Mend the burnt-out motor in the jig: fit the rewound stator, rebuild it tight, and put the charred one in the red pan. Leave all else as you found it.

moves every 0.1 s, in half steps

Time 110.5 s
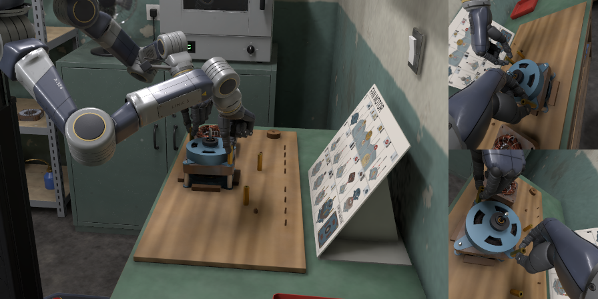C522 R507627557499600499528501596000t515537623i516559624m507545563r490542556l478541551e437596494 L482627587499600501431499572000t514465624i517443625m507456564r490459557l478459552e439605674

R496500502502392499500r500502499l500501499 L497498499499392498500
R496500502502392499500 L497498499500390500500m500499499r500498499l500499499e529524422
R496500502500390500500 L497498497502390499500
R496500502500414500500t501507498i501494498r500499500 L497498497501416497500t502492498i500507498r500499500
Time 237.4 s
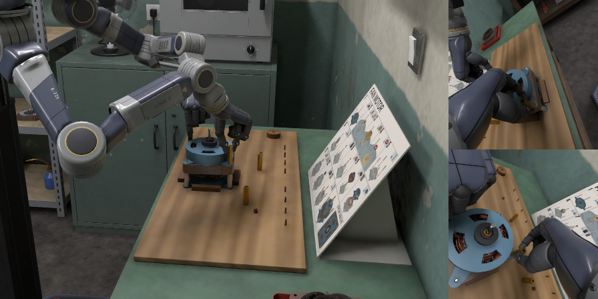C522 R507628558500600500577500563000t514537623i516558625m506545563r490543556l478542551e433602492 L481628587500600501483499599000t515464624i517442625m507455563r490457556l478459551e444595679

R497500499500602500500t503513495 L500498500498604501500i502515494
R497500499499580498500t501507498i501492498 L499498498498580501500t501493498i501508498
R497500499497538499500t499500500i500499500 L499498498498536501500t500501500i501500500
R497500499498508501500t500499500i500501500 Lt499501500i500498500
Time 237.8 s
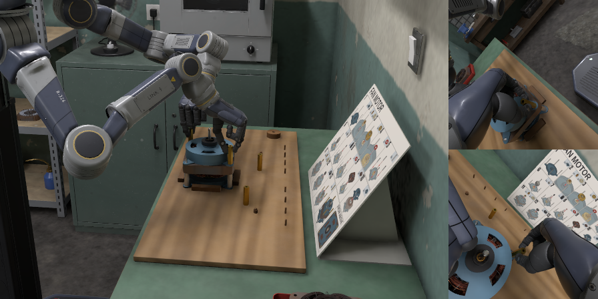C522 R507628558500600500599500513002t515535624i516560625m506545563r490543556l478542551e433606499 L481628587500600500537500593003t516465624i517441625m507455563r490457556l478459551e452590672

R497500497500498500500t500498500i500503500 Lt499502500i499497500
R497500499500472500500 L497500499500474500500t499502500
R497500499498432501500 L497500499500432500500
R497498499500408500500t500498500m500500501r500499501l500500501e501472462 L496498500500408500500t500502500m500500501r500501501l500500501e454520540
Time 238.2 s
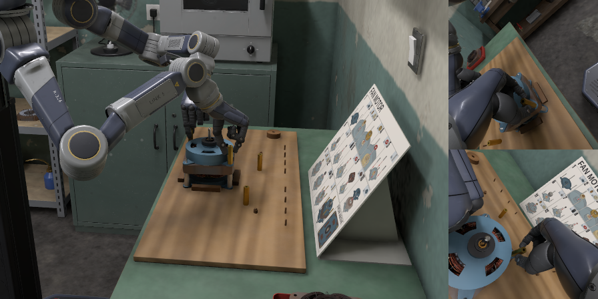C522 R507628558500600499589501545004t515534624i516562625m506545563r490543556l478542551e432605496 L481628587500600500504500600006t515468624i516439625m507455563r490457556l478459551e448593676

R498496501500402500500t500497500m500499505r500498504l501498503 L496498500499404498500t500502500i500499500m500500502r500501502l501502503
R500498500502402499500 L497498499500404500500t500502500i500498500m500501507r500502506l501502505
R500498500503402501500m500499504r500499503l501499502 L497500499500402500500m500501504r500501504l500501503
R500498500503400501500i499500500m500500502r500500502l500500502 L499500498500400500500i499499500m500501507l500500502
